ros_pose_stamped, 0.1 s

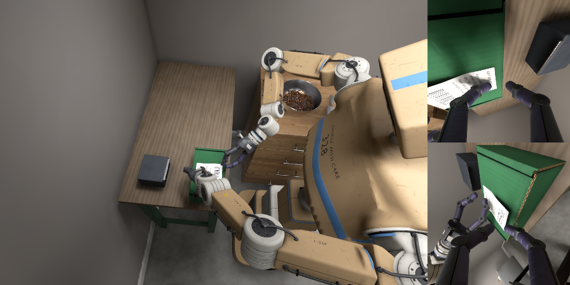R 384 -92 973, 64 54 -54, -62 -4 -78, 17, tips 0 -16 146, 0 17 146. L 511 -62 951, 26 -54 -80, 95 2 30, 25, tips 0 21 146, 0 -21 146. Base. Camera 430 305 1856, 2 -49 -87, -100 -9 3
right_pose: {position: {x: 0.3845, y: -0.0923, z: 0.9728}, orientation: {x: -0.712, y: 0.512, z: -0.117, w: 0.466}}
right_gripper: {position: 0.0166}
right_thumb: {thumb_x: 0.0000, thumb_y: -0.0158, thumb_z: 0.1464}
right_index: {index_x: 0.0000, index_y: 0.0174, index_z: 0.1465}
left_pose: {position: {x: 0.5111, y: -0.0617, z: 0.9512}, orientation: {x: 0.693, y: 0.648, z: -0.092, w: 0.301}}
left_gripper: {position: 0.0249}
left_thumb: {thumb_x: 0.0000, thumb_y: 0.0206, thumb_z: 0.1464}
left_index: {index_x: 0.0000, index_y: -0.0209, index_z: 0.1465}
base: {forward: 0.0000, left: 0.0000, turn_left: 0.000}

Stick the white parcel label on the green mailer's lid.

right_pose: {position: {x: 0.3889, y: -0.1295, z: 0.9903}, orientation: {x: -0.732, y: 0.492, z: -0.093, w: 0.462}}
right_gripper: {position: 0.0148}
right_thumb: {thumb_x: 0.0000, thumb_y: -0.0157, thumb_z: 0.1464}
right_index: {index_x: 0.0000, index_y: 0.0156, index_z: 0.1463}
left_pose: {position: {x: 0.5121, y: -0.0596, z: 0.9415}, orientation: {x: 0.694, y: 0.649, z: -0.086, w: 0.299}}
left_gripper: {position: 0.0404}
left_thumb: {thumb_x: 0.0000, thumb_y: 0.0205, thumb_z: 0.1464}
left_index: {index_x: 0.0000, index_y: -0.0364, index_z: 0.1511}
base: {forward: -0.0001, left: 0.0000, turn_left: 0.000}
